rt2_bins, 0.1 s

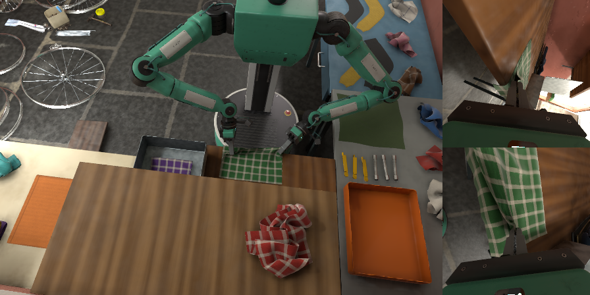R 520 -117 26, 55 17 -81, 83 -1 56, 3. L 489 105 20, 71 -59 -38, 29 -24 93, 2. Base. Camera 1162 -67 1277, -46 -7 -88, -13 99 -1

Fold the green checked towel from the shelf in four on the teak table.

0 128 128 128 128 128 128 243 128 128 128 128 128 128 255 128 128 128
